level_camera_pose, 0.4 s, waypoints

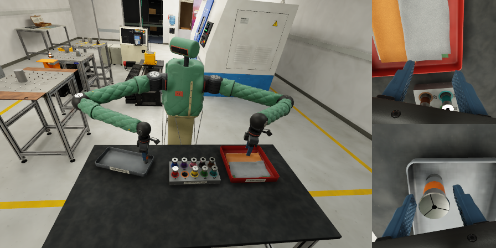R -204 826 839, 0 100 0, 1 0 -100, 54. L 422 690 786, 0 100 -1, -22 -1 -98, 56. Base. Camera 1747, 4 56 83, 100 -7 0
R449707460500600500501500400054 L605673446500600499478499402056 B500500500

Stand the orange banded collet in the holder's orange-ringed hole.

R449707460500600500501500400005
